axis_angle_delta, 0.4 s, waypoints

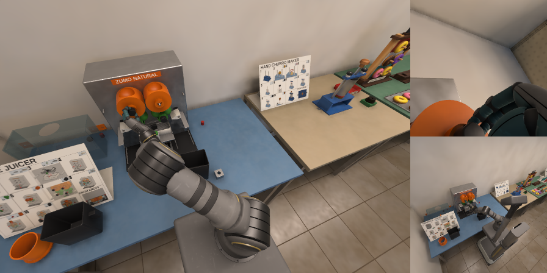R 586 238 337, 100 1 0, 0 55 83, 24, tips 12 18 104, 18 54 106, 3 55 105. Base. Camera 12 132 785, 60 -23 -77, -36 -93 0

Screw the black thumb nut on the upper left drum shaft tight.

position: -0.1 -0.3 -0.1; rotation: 1.00 0.00 0.00 60.8; gripper: 0.9; thumb: 0.4 2.2 -0.6; index: -0.1 -1.5 -0.5; middle: 0.0 -0.4 -0.2
base: 0.0 0.0 0.0
